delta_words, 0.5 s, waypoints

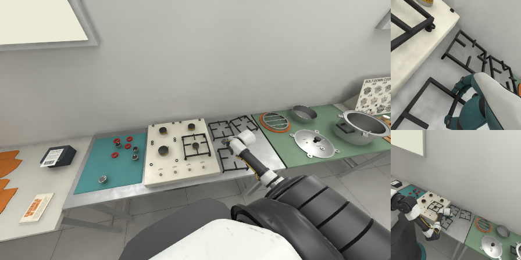R 224 718 457, 2 99 -16, -11 16 98, 43, tips 15 18 124, 24 76 125, 7 76 125, -10 40 64, -21 40 58. Base. Head -26 49. Camera 760, 0 75 66, 100 0 0

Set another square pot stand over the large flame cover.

R left 1 up 15 away 1 close 16t502530492i498483497m499484496r500500495l500501496 B500500500
